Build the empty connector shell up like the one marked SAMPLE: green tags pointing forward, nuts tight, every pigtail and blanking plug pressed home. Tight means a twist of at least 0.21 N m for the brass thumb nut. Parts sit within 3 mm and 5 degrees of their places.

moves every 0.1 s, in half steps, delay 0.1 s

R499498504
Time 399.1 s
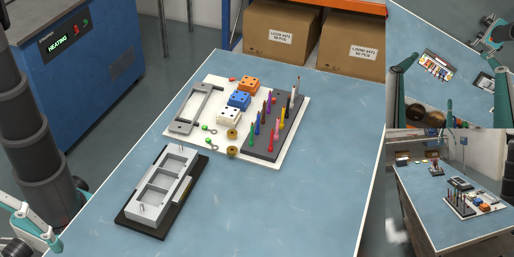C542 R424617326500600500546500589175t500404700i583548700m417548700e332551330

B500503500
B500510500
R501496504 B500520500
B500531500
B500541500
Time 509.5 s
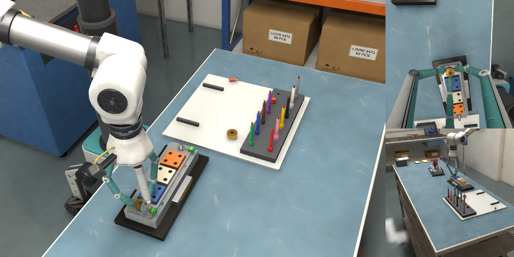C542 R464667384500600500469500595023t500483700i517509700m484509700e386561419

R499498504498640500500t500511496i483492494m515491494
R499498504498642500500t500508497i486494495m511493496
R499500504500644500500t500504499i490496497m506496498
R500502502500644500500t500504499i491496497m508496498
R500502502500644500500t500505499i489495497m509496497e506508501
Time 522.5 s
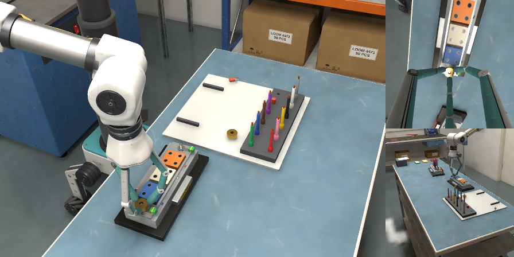C542 R464668384500600500574500432024t500481700i516509699m484509699e385564420

Rt500498500i502501500m498501500
hold
R499496504m499501500
R499492504i501501500
R499476504500498500500
R502458500500492500500m499500500
R512446495500468500500i501500500
R521450489500442500500
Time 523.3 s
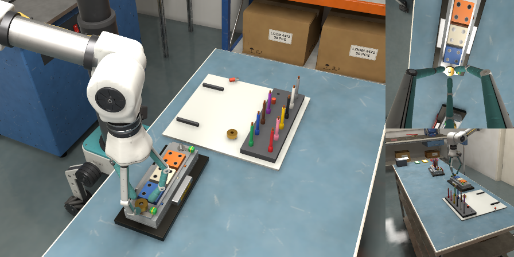C542 R464664384500600500575500434030t500479700i518511699m481511700e384562420

R534476478500418500500
R544504472500410500500
R539524475500422500500e559522504
R529528482498444500500e549520504
R514520493498468500500e528510503
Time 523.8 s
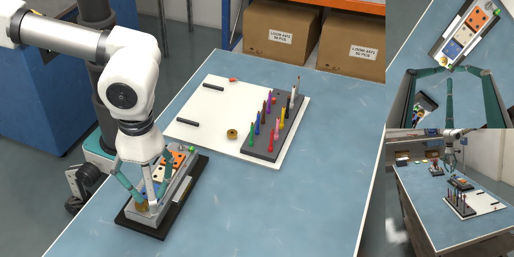C542 R471662379500600501598500480030t500479700i519511699m481511700e392564420

R504512499
R500506502
hold
hold
R499498504
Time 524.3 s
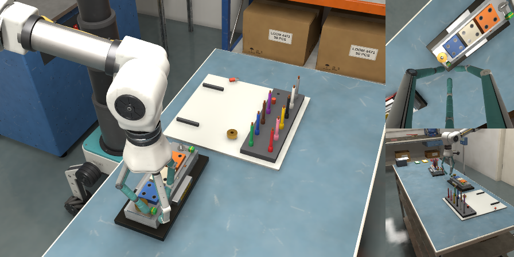C542 R473665377500600501600500494030t500479700i519511699m481511700e395566420

hold
hold
R499512504
R499526504498502500500
R499526504
R501514502498500500500
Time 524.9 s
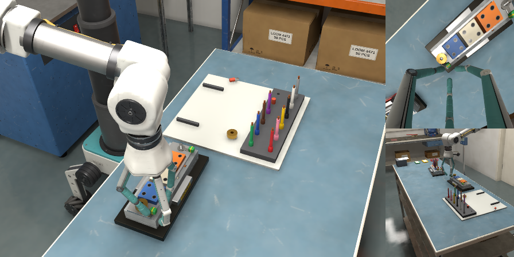C542 R473668378500600500600500493030t500479700i519511699m481511700e396567420

R503500505500492500500
R504498509500482500500
R503496511500476500500
R503496513500474500500
hold
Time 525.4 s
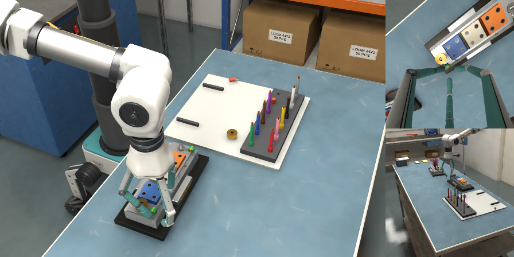C542 R474670379500600500600500505030t500479700i519511699m481511700e396568421

R501496506
hold
hold
R498496501
R496494499
R496488499
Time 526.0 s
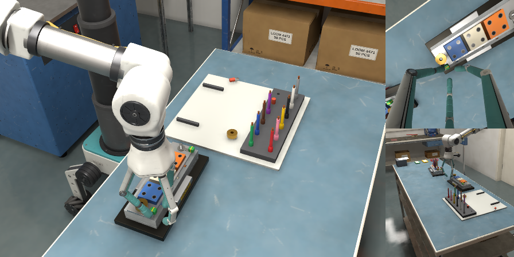C542 R474669379500600500600500508030t500479700i519511699m481511700e396567420

R496480499
R498472501498498500500
R492470506498492500500
R461482525500454500500
R432496543500412500500
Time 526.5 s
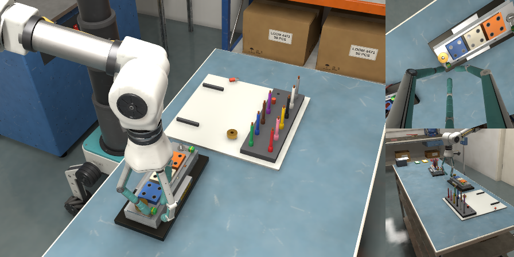C542 R473666379500600499599500511030t500479700i519511699m481511700e395566420

R432504541500378500500
R458502527500368500500
R487500511500366500500
R499500504502372500500e507494498
R500502502500408500500
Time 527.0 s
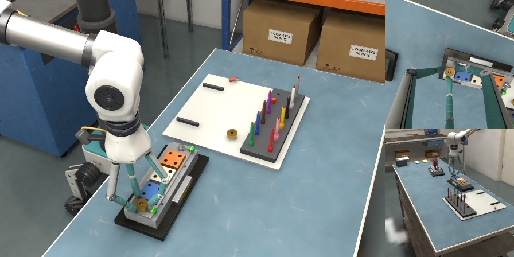C542 R464666384501600500555500584030t500479700i519511699m481511700e384561419

R500504502
R499506504500484500500
hold
hold
hold
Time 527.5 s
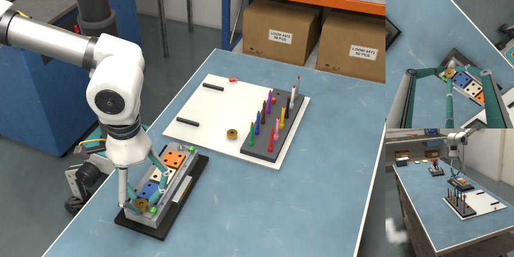C542 R464668384501600500527499596030t500479700i519511699m481511700e385561419

hold
R499496504500504500500t500505500i496498500m505498500
R499496504500508500500
R499496504500514500500t500501500i496498500m505498500
R499498504500524500500i496498500m500500499
R499498504500556500500t500503499i499500500m502499499
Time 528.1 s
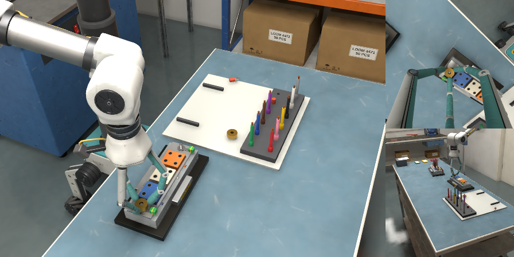C542 R464668384501600500532499595025t500480700i516509700m484509700e384561419

R500498502500590500500t500508498i494498498m507495498
R500496502500616500500t500510497i490496496m511492496
R499496504500626502500i489496496
R499496504500628502500
R499498504500628500500e502504500
